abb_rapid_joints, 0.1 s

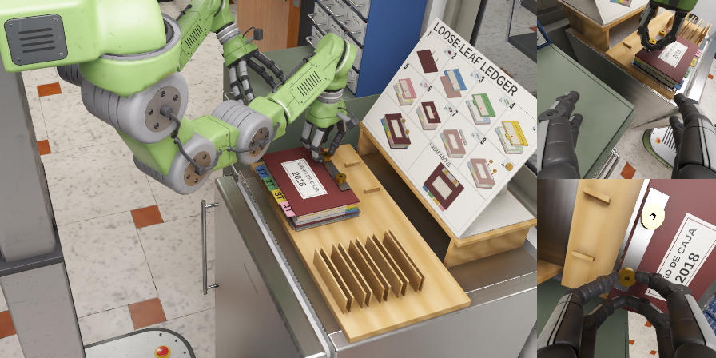R joints -30 25 39 39 46 -128 -126, 550 77 82, -1 0 -100, -93 -37 0, 19, tips 18 -16 146, 18 19 146, -18 4 142, -18 -7 142. L joints 39 -6 44 73 108 -145 76, 489 300 120, 35 -63 -69, -81 -58 12, 126, tips 18 74 147, 18 -74 147, -18 -74 147, -18 74 147. Torso joints 764. Base. Camera -52 -977 1015, 31 69 -65, 93 -37 5
T_ROB_R: MoveAbsJ [-30.2,24.7,38.8,38.9,46.2,-128.4,-125.8], vmax, fine, tool0;
T_ROB_R: g_MoveTo 18.8;
T_ROB_R: Set_thumb [18.3,-15.9,146.2];
T_ROB_R: Set_index [18.4,18.9,146.2];
T_ROB_R: Set_middle [-18.4,3.7,141.9];
T_ROB_R: Set_ring [-18.4,-6.5,142.3];
T_ROB_L: MoveAbsJ [39.2,-6.1,43.8,72.8,107.7,-145.2,76.0], vmax, fine, tool0;
T_ROB_L: g_MoveTo 126.1;
T_ROB_L: Set_thumb [18.4,74.0,146.6];
T_ROB_L: Set_index [18.4,-74.1,146.5];
T_ROB_L: Set_middle [-18.4,-74.1,146.5];
T_ROB_L: Set_ring [-18.4,74.1,146.5];
Set_torso [764.3];
Set_base [0.0,0.0,0.0];

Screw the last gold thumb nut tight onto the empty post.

T_ROB_R: MoveAbsJ [-29.9,26.4,40.5,33.2,43.9,-124.6,-100.2], vmax, fine, tool0;
T_ROB_R: g_MoveTo 3.9;
T_ROB_R: Set_thumb [18.3,4.6,136.7];
T_ROB_R: Set_index [18.4,-10.7,132.7];
T_ROB_R: Set_middle [-18.4,-12.8,133.4];
T_ROB_R: Set_ring [-18.4,10.0,133.8];
T_ROB_L: MoveAbsJ [39.2,-6.0,43.7,72.8,107.8,-145.3,76.0], vmax, fine, tool0;
Set_base [-0.2,0.0,0.0];
